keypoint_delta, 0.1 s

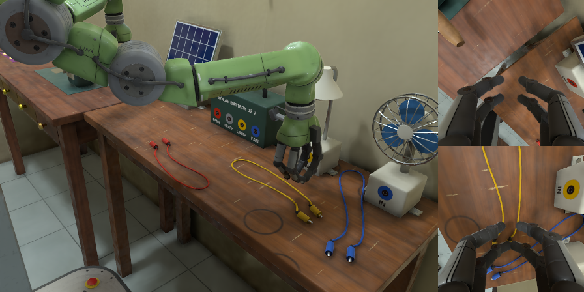R 190 452 717, 11 99 3, 81 -11 58, 17, tips 18 -16 147, 18 16 147, -18 5 143, -18 -7 143. L -329 386 1284, 3 100 6, 100 -3 4, 24, tips 18 20 147, 18 -20 147, -18 -20 147, -18 20 146. Base. Camera 522, 1 47 88, 100 -2 0

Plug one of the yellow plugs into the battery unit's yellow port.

R530504476477501505500503492t500497500i500504500m500517504r500485504 L502500500504501500495501500t500500500i500500501m500500501r500500501 B500500500
